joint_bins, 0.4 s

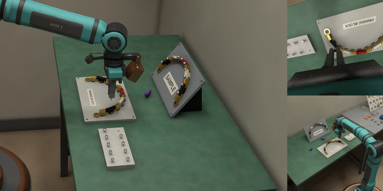R joints -3 -4 105 0 78 -14, 616 24 94, 0 -1 -100, -28 96 -1, 10. Camera 738 -1435 1027, 0 84 -54, 99 6 9

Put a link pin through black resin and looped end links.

93 122 134 128 128 163 0
